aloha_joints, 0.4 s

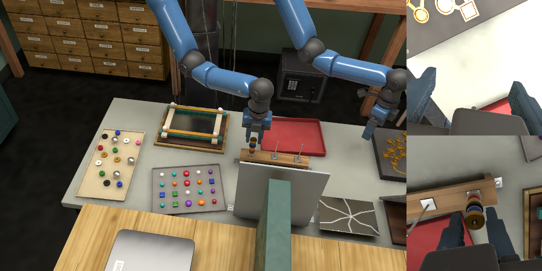R joints -35 29 80 0 -108 54, 523 83 140, 0 0 -100, -33 -95 0, 31. L joints 35 34 71 1 -104 0, 548 529 137, 0 0 -100, 57 -82 0, 94. Torso joints 794. Base. Camera 1338 -244 1078, -67 12 -73, 17 99 0
[0.608, 0.596, 1.236, 0.012, -1.822, 0.007, 1.00, -0.609, 0.513, 1.388, -0.005, -1.893, 0.940, 0.33, 0.794, 0.000, 0.000, 0.000]

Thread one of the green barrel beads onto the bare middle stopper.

[0.607, 0.595, 1.239, 0.012, -1.823, 0.007, 1.00, -0.592, 0.497, 1.477, -0.005, -1.965, 0.923, 0.33, 0.794, 0.000, 0.000, 0.000]
